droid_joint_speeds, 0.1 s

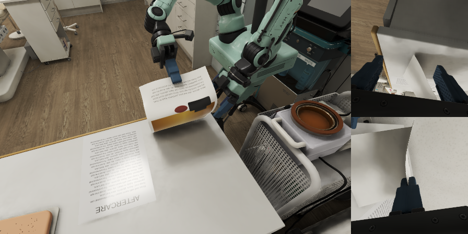R joints -29 60 19 56 27 38 11, 419 343 989, 0 90 -45, 0 45 90, 2. L joints 39 2 3 143 -43 -19 3, 283 341 837, 62 0 -79, 0 100 1, 94. Torso joints 283. Camera 553 759 1308, -20 -64 -74, -95 33 -3

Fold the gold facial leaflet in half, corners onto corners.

[-0.08, -0.45, -0.21, 0.07, -0.16, 0.36, 0.33, 1.00, -0.01, 0.00, 0.00, 0.00, 0.02, 0.00, -0.01, 0.00, 0.000]
